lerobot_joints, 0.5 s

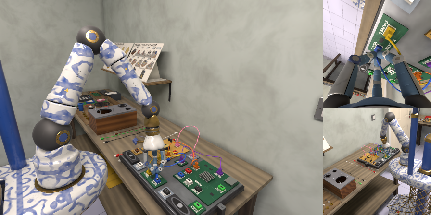R joints -24 26 -39 130 0 30 -8, 381 -130 101, -7 -27 -96, 100 -8 -5, 1, tips 0 -9 147, 8 3 147, -7 5 146. Torso joints 564. Base. Camera 17 -637 588, 57 75 -33, 80 -60 2
{"j1.pos": -24.0, "j2.pos": 25.8, "j3.pos": -39.3, "j4.pos": 129.7, "j5.pos": 0.1, "j6.pos": 30.5, "j7.pos": -8.4, "grip.pos": 1, "thumb_x.pos": 0.0, "thumb_y.pos": -9.4, "thumb_z.pos": 147.4, "index_x.pos": 7.9, "index_y.pos": 3.5, "index_z.pos": 146.5, "middle_x.pos": -6.7, "middle_y.pos": 4.7, "middle_z.pos": 146.0, "t1.pos": 563.8, "forward.pos": 0.0, "left.pos": 0.0, "turn_left.pos": 0.0}

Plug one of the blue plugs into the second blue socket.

{"j1.pos": -23.7, "j2.pos": 26.0, "j3.pos": -38.8, "j4.pos": 130.0, "j5.pos": 0.0, "j6.pos": 29.6, "j7.pos": -9.1, "grip.pos": 0, "thumb_x.pos": 0.0, "thumb_y.pos": -7.9, "thumb_z.pos": 146.7, "index_x.pos": 4.9, "index_y.pos": 3.5, "index_z.pos": 145.5, "middle_x.pos": -4.9, "middle_y.pos": 3.4, "middle_z.pos": 145.0, "t1.pos": 563.8, "forward.pos": 0.0, "left.pos": 0.0, "turn_left.pos": 0.0}
